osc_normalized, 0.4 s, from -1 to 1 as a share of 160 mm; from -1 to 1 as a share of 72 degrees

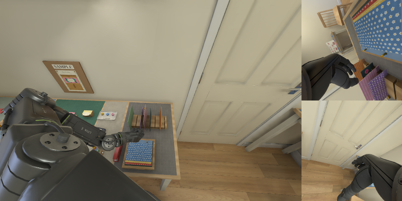R 404 -400 543, 0 0 -100, 100 0 0, 81, tips 13 -10 103, 18 89 104, 3 90 105, -11 90 102, -24 88 86. L 367 292 127, 86 29 -43, -23 96 19, 15, tips 12 -26 105, 20 -53 106, 5 -53 105, -8 -34 56, -18 -33 50. Base. Head 33 46. Camera 119 43 739, 58 38 -72, 54 -84 0

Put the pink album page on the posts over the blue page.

[0.002, -0.001, -0.001, 0.000, 0.000, 0.000, -1.00, 0.000, 0.000, 0.000, 0.000, 0.000, 0.000, 0.000, 0.000, 0.000, 0.000, 0.000, 0.000, 0.000, 0.000, 0.000, 0.210, 0.014, 0.012, -0.156, 0.033, 0.154, 0.64, 0.000, 0.000, 0.000, 0.000, 0.000, 0.000, 0.000, 0.000, 0.000, 0.000, 0.000, 0.000, 0.000, 0.000, 0.000, 0.000, 0.000, 0.000, 0.000, 0.000]
